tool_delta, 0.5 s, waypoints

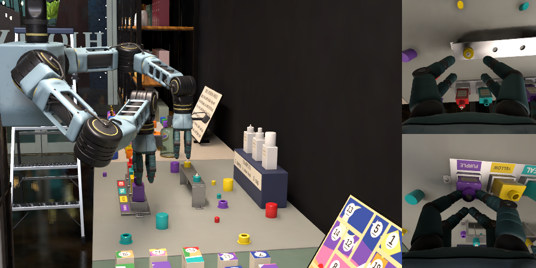R -157 426 1525, 1 100 2, -26 -2 97, 20, tips 18 -18 131, 19 18 131, -19 6 131, -19 -8 131. L -57 403 1763, 0 100 0, 10 1 -99, 48, tips 19 32 131, 19 -32 131, -19 -32 131, -19 32 131. Base. Camera 523, 0 19 98, 100 -2 0

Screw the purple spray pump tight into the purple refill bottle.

R510517501498503371517t500492500i500508501m500520500r500482500 L500500500500500500501t500500500i500499500m500500500r500500500 B500500500
